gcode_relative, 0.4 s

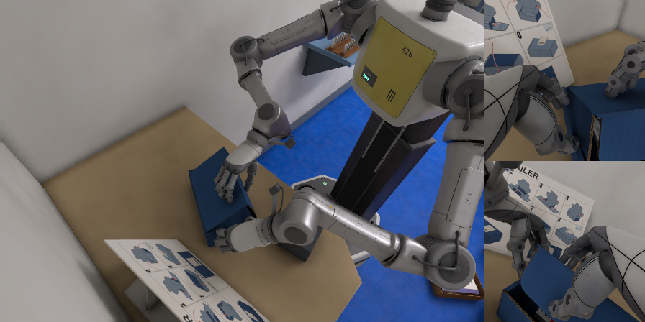R 627 117 146, 22 32 -92, 90 30 31, 62, tips 12 11 134, 25 89 136, 7 90 135, -12 88 131. L 666 195 94, -1 -54 -84, -99 -9 7, 53, tips 13 -16 135, 25 -85 136, 7 -85 135, -11 -86 131. Base. Camera 799 522 814, -26 -59 -77, -93 36 4

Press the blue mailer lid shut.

T1 G91 G1 X-1.9 Y-2.5 Z-11.4 A3.0 B-8.6 C-0.3 S59.0
T1 M100 (thumb) -0.3 0.3 0.1
T1 M100 (index) -0.6 -1.5 0.0
T2 G91 G1 X0.0 Y0.0 Z0.0 A0.0 B0.0 C0.0 S54.2
T2 M100 (thumb) -0.5 -1.2 0.6
T2 M100 (index) 0.0 -1.9 0.0
